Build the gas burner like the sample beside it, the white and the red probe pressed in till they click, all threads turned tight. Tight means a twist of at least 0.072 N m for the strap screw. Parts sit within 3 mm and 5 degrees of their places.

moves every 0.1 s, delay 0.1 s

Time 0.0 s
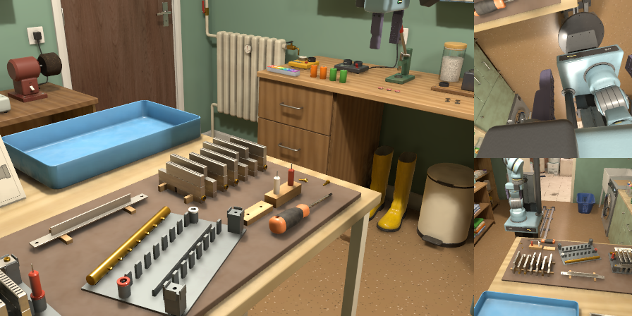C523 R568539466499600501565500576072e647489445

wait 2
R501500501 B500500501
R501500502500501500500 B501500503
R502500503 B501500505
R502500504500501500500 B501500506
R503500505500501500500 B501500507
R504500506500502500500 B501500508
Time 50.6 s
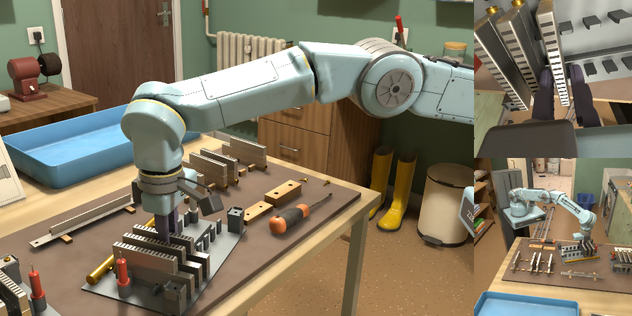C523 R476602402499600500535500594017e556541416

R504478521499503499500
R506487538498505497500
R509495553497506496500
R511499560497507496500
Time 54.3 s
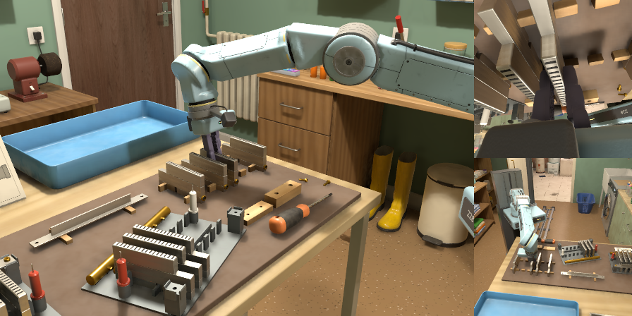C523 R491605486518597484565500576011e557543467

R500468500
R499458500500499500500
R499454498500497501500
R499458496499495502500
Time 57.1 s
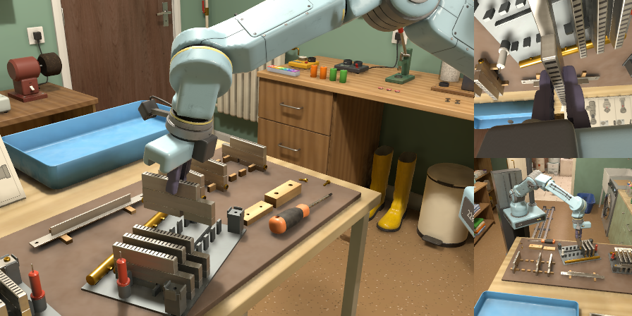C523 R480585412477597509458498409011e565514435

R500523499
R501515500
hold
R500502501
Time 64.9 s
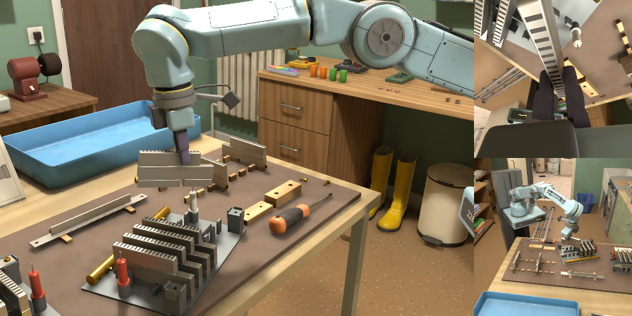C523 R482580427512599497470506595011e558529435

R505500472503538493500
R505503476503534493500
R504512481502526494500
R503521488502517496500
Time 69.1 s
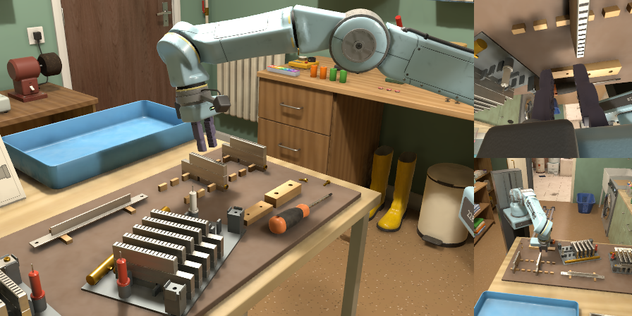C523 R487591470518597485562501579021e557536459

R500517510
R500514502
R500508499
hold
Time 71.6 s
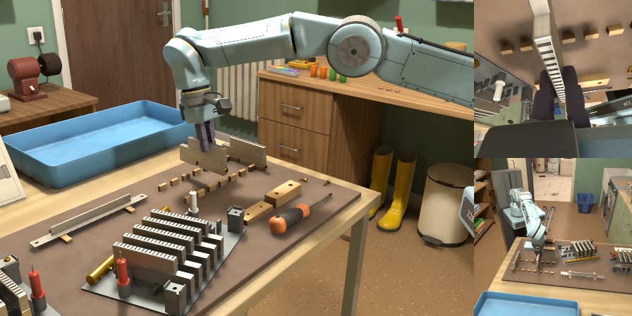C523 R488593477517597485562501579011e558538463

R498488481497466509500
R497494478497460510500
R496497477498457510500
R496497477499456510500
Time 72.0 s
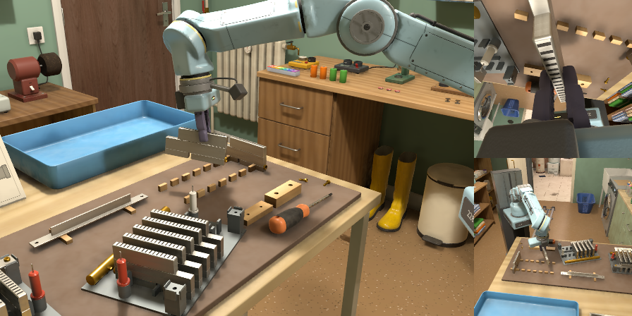C523 R487586469512599488517510598011e561527459

R497496477500456510500
R497496478501457509500
R497497477502457508500
R497497477502457508500
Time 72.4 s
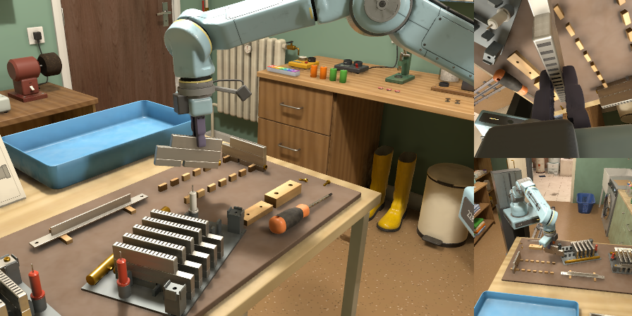C523 R486585459504600494451507587011e563520456

R497497477503456507500
R496496478504457507500
R496497477504457506500
R497496477505456505500
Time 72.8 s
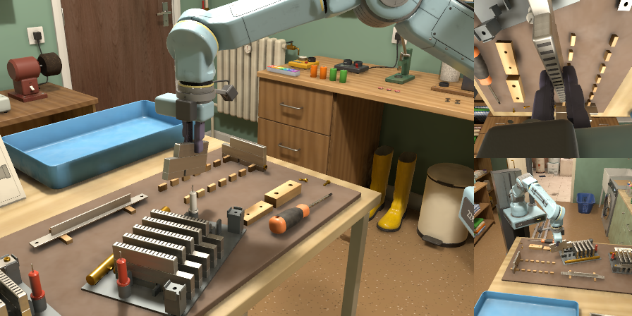C523 R484584449495600498407496537011e566515453

R497496478507457505500
R497497477508456505500
R497497478508457504500
R497497478509457503500
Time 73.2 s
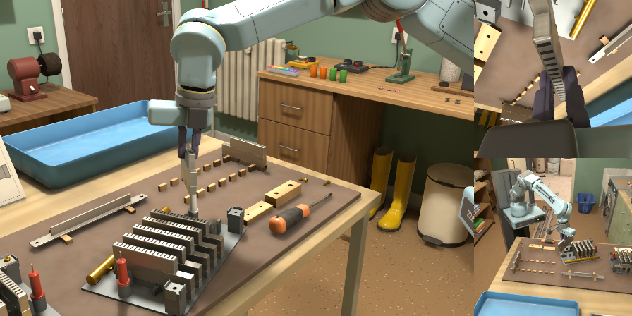C523 R483582438487599503405489471011e567512450

R497497477510458503500
R497499478510460502500e499500495
R497506483508467501500
R498515488506476501500
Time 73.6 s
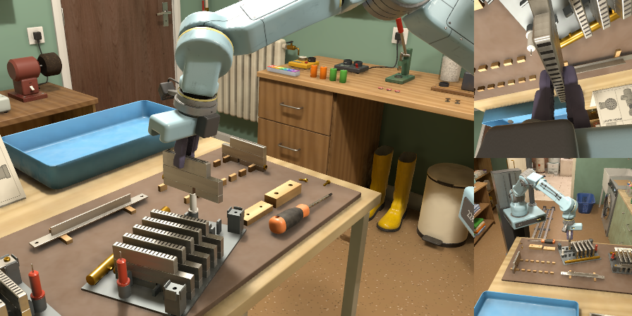C523 R482581428479598508442494418011e567511447

R499524493504487501500
R500530497502495500500
R500526500
R500515500
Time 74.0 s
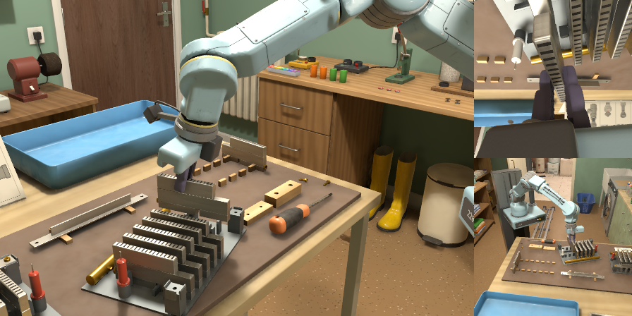C523 R481591425477597509464500407011e565515446

R501507500
R500502500
hold
hold
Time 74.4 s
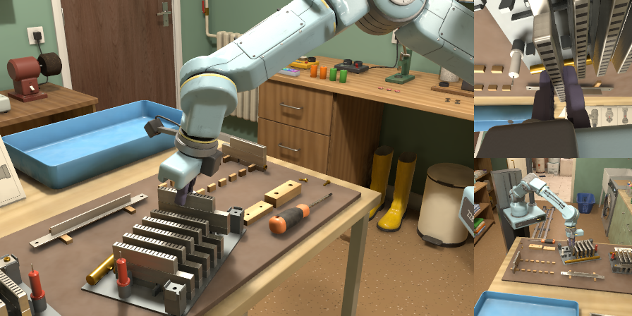C523 R481596425477597509464500407011e564516446

R500501500
R500503500
R500508500
R500512500501500500500
R500514500
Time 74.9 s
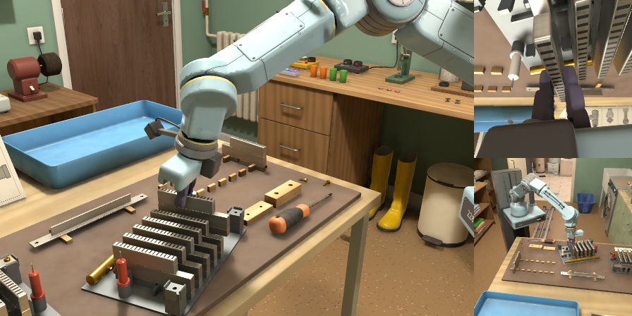C523 R481597425477597509463500407011e563517446

R500515500
R500511500
hold
R500501501
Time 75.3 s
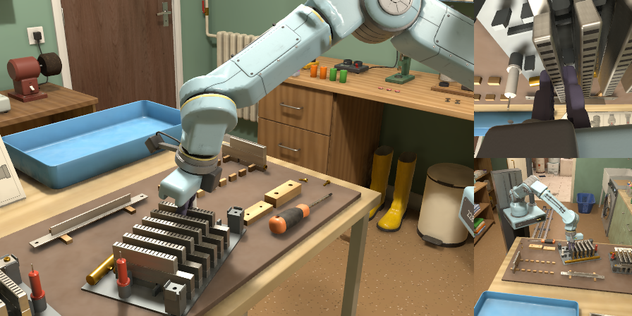C523 R481603425477597510463501407011e562520445

R500500501
hold
hold
R500500500500500500510
R500500500500500500503
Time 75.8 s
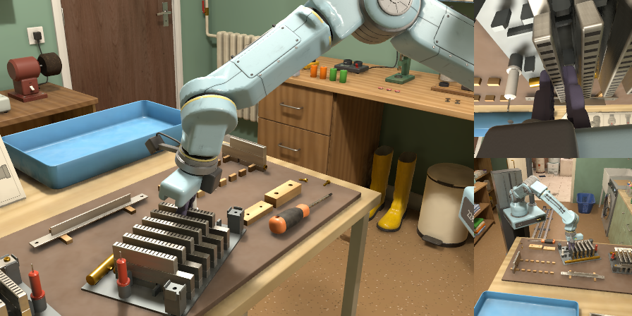C523 R481603425477597510464501407011e562520446

hold
R500499501
R501492501
R501481501
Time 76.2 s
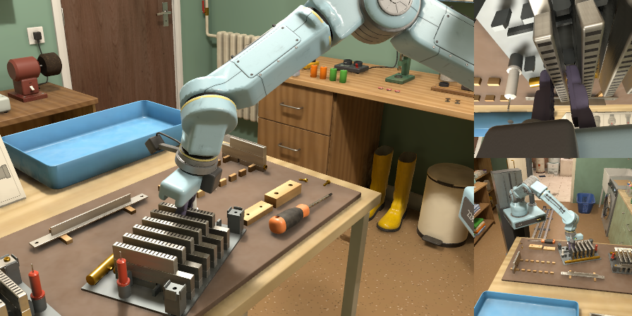C523 R481603425477597510464501407014e562520446

R501475503499504500500
R503478508496511499500
R506486516493520498500
R509493525490530497500
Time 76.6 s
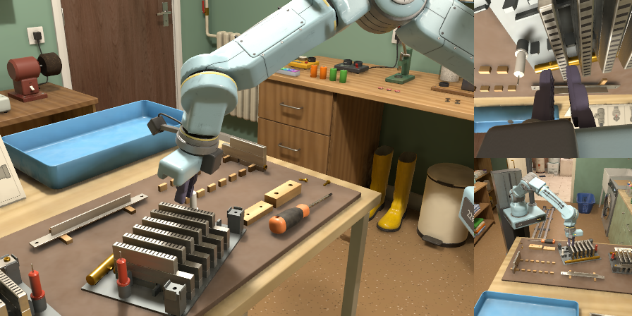C523 R482595427478597509456498410014e565515447

R510499530489537496500
R511501532489540495500
R512501532490541494500
R512501533491542493500
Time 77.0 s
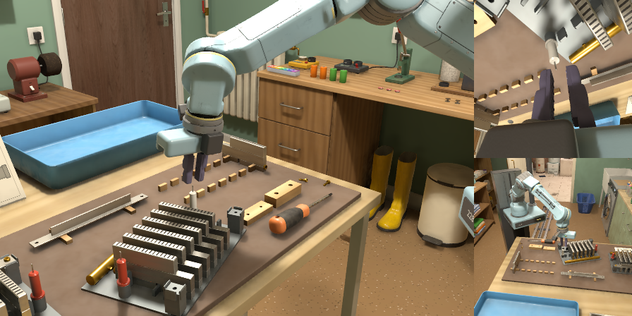C523 R486593439487599502417490445014e567513454

R512501534493542492500
R512502533494542491500
R512502531494541490500
R512501532495542489500e500508516
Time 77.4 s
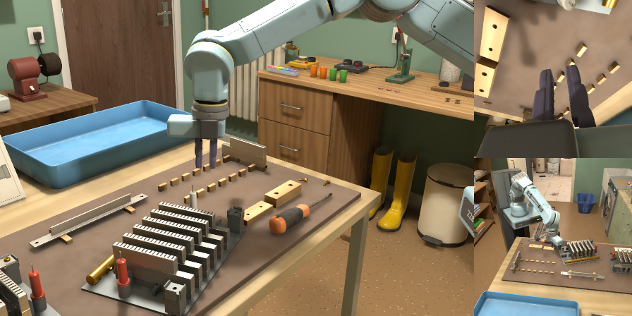C523 R491593454498600495400498507014e568514461

R511501533497541489500
R511501533499540488500
R512501533500541487507
R512501532500540486500
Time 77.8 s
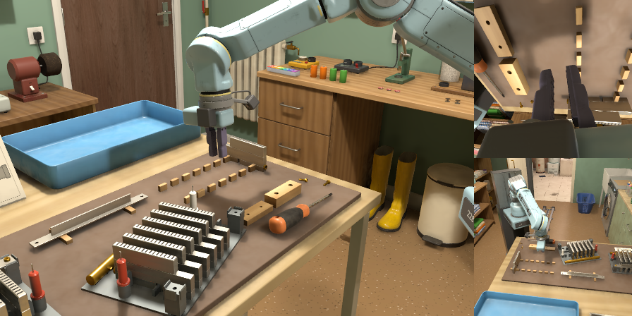C523 R496594469509599487426515565014e568517467

R512501532501540485500
R511501532503539485500
R511501533504540484500
R512501533505539483500
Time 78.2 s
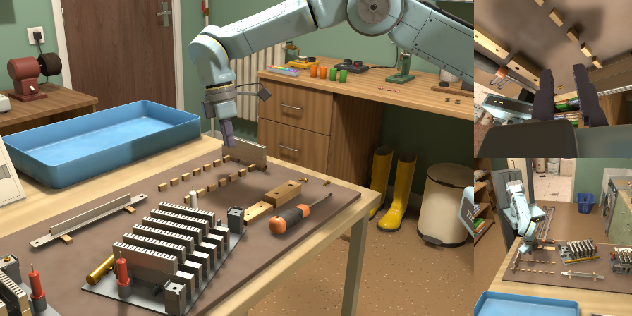C523 R501594483520596480482524595021e566523471

R512501532506538482500
R511501530507536482500
R509503527506531485500
R507505521505523488500
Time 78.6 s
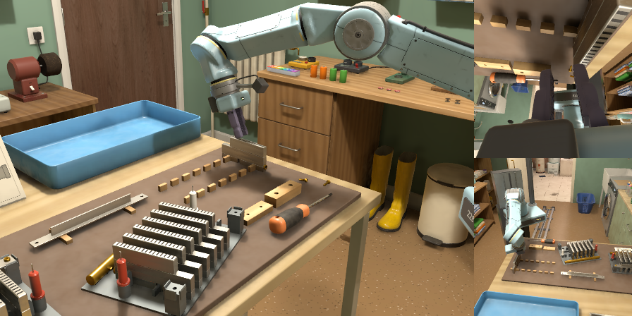C523 R506594497531591473544512589021e563535477

R505505512503514492500
R502507504501506496500
R501507501
hold
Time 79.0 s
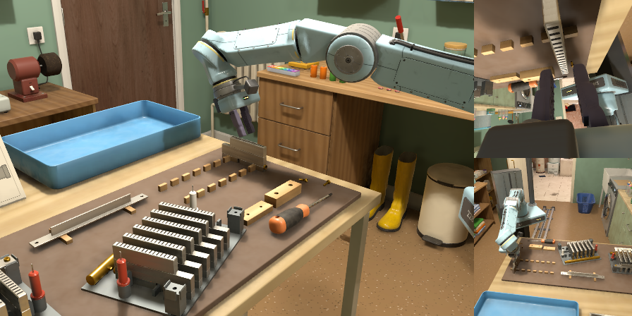C523 R508597503535589469565501576021e562545481

hold
hold
R501512501
R502523502
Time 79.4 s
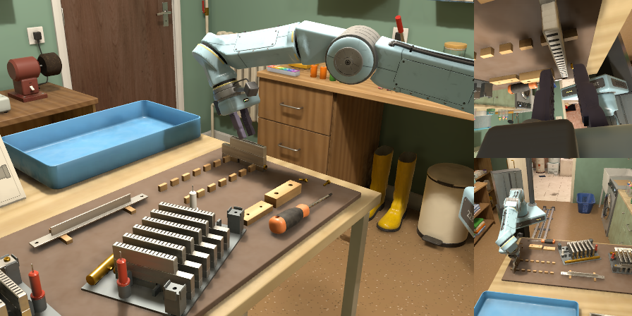C523 R508598504535588469565501576021e562546481

R502519502
R501507501
hold
R500500500500500500479
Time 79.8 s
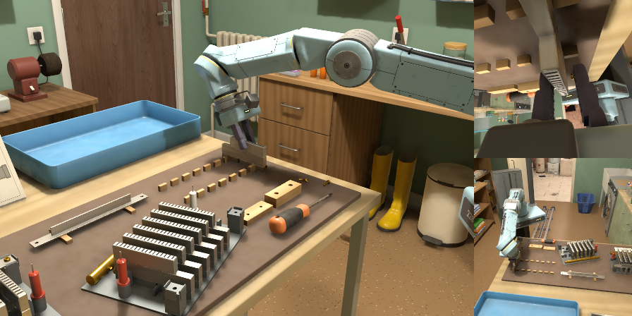C523 R509605504535588469565501576021e562548482

hold
R500500500
hold
hold
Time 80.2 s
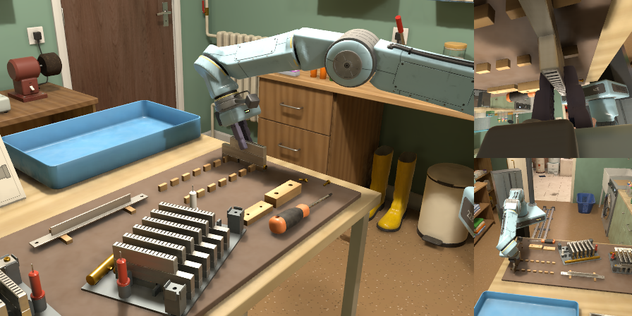C523 R509605504535588469565501576012e562548482

hold
hold
hold
R500491500
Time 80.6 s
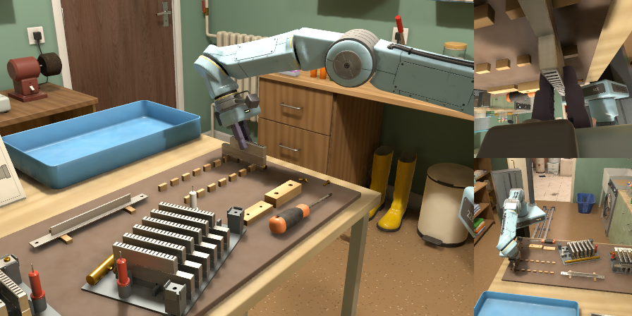C523 R509605504535588469565501576011e562548482

R499483499500498501500
R498481494499492505500
R495485486497485510500
R493488479495475515500
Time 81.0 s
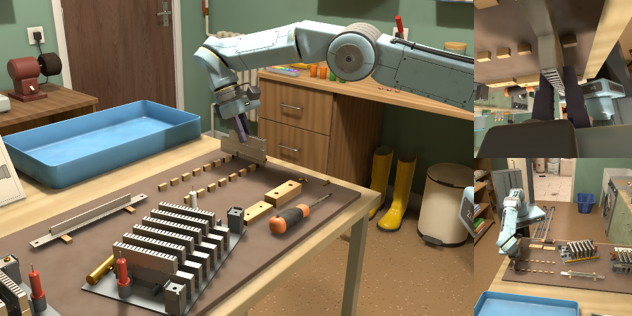C523 R509599503534589470560503580011e563542481

R491490472495466519500
R490491470496463520500
R490491469497461519500
R490491470499460518500
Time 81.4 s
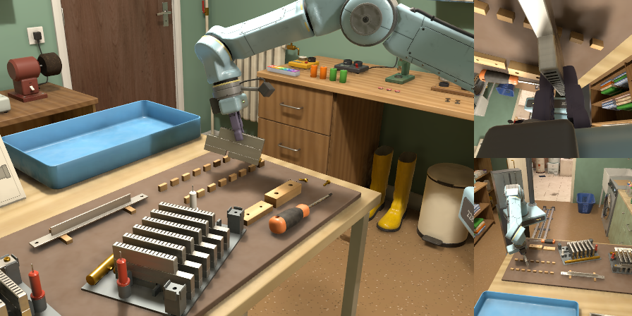C523 R505595492522595477514520597011e566525475

R490491470500461518500
R490491469501460517500
R490492469503460516500
R489492469505459515500
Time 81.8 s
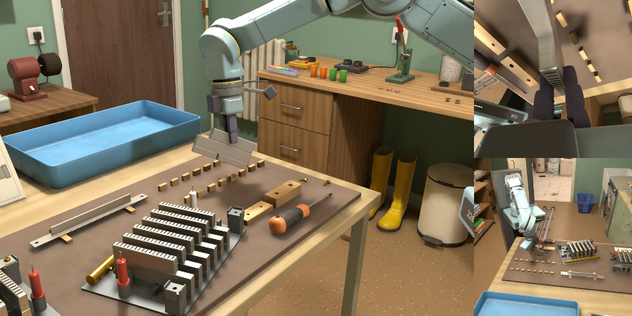C523 R501591478507599486450516585011e572513469

R490491469506458514500
R490492470508459513500e508486493
R490492469509459512500
R490491470511459511500
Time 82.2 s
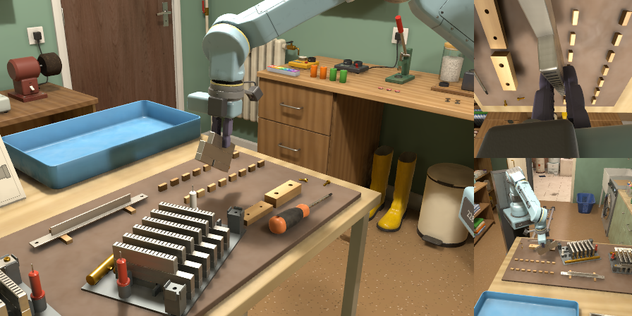C523 R496588464492600496408494538011e575505465

R490492469512459510500
R489492468514459509500
R490492469516460508500
R490491469517461507500
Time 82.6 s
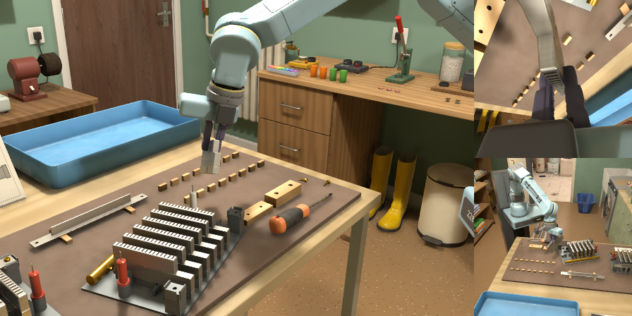C523 R492584451476597505406478474011e577501459

R490492470519461506500
R490495472519464504500
R491499473518467503500
R493507480515475503500
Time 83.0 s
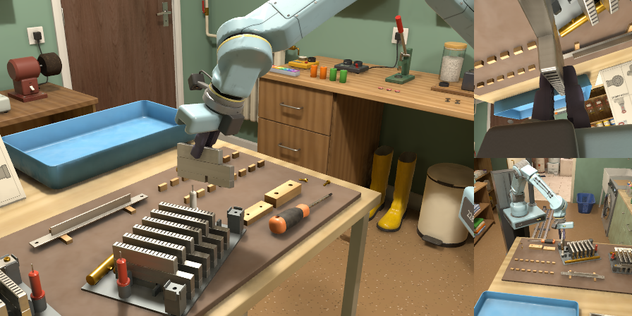C523 R487581437462592513440487421011e577499450

R496517487510483502500
R498527493505492501500
R499531498502498500500
R500525500
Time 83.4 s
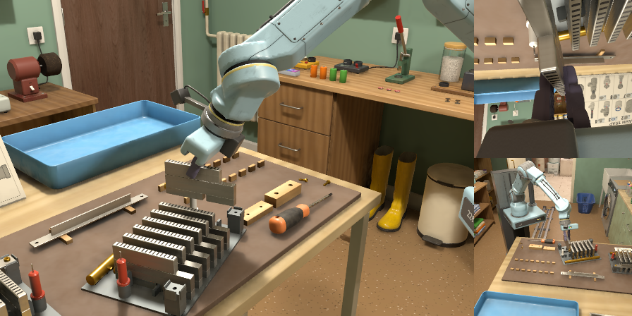C523 R485588431455588517464499407011e574501445

R501516500
R501507500
hold
hold
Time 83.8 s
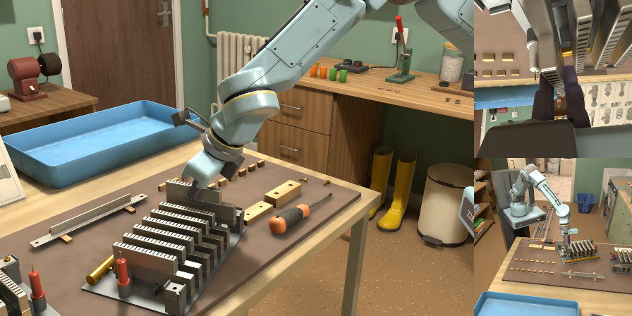C523 R485596430455588517464500407011e571505443

hold
R500501500
R499503500500500501500
R499508500
R500512500
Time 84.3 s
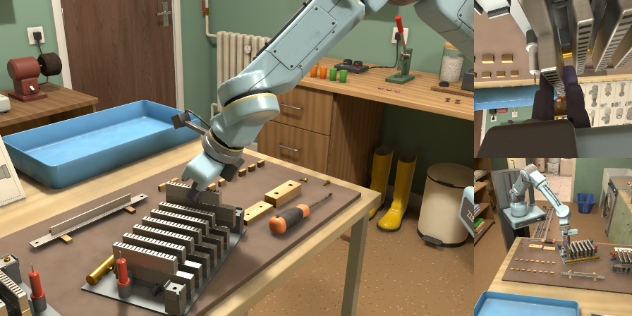C523 R485597430455587517464500407011e571505443

R500514501
R500514500
R501510500
R500505500
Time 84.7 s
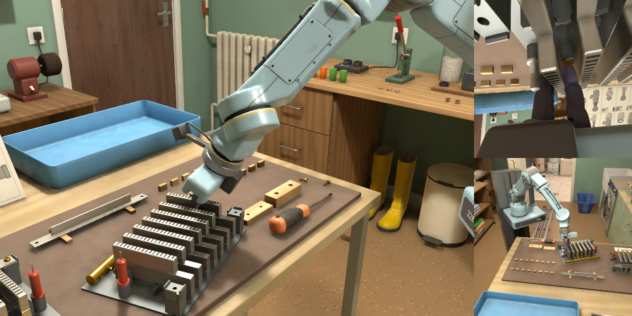C523 R485603430455588517464500407011e569508442

R500501500
hold
hold
R500500500500500500510
R500500500500500500503
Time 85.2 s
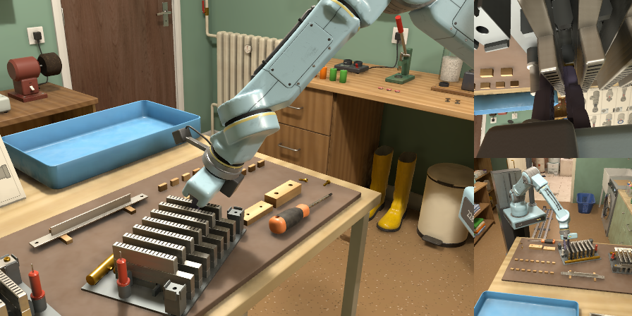C523 R485603430455587517464500407011e569508441

hold
R500499501
R500493501
R500485501
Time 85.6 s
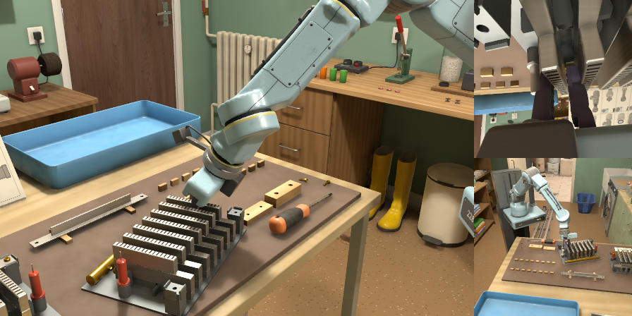C523 R485603431455587517464500407014e569508441

R498481501498503501500
R493483502494508502500
R484489504488516504500
R476496507482525506500
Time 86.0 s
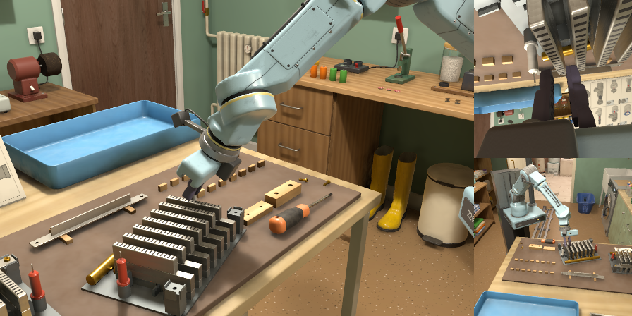C523 R483596431454587516456493410014e571506443

R470501507477531507500
R468503508475534507500
R468503509475534507500
R468503509474535506500
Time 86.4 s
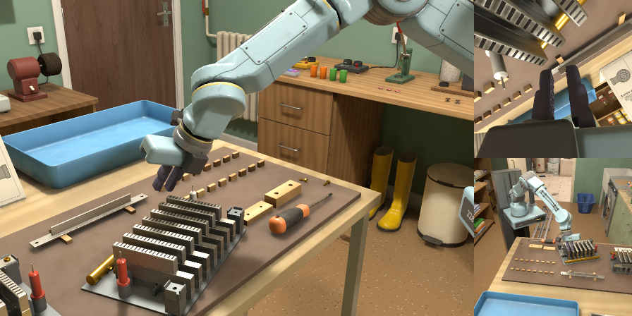C523 R470596435451587507423462448014e566513448

R468503509474535505504
R468503509474533504500
R468503508474533503500
R469504508474532502500
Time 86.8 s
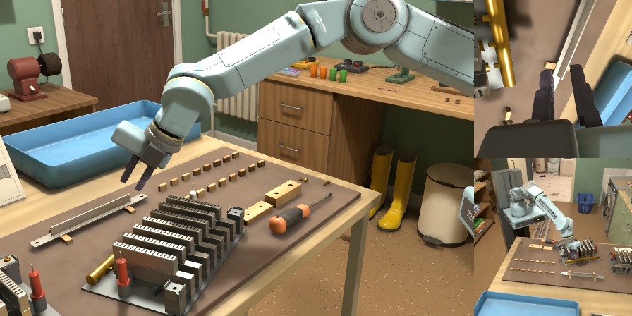C523 R456597439448585498415448512018e560526450

R473506506477528501500
R481510505483520501500
R488513503489512501500
R494517502
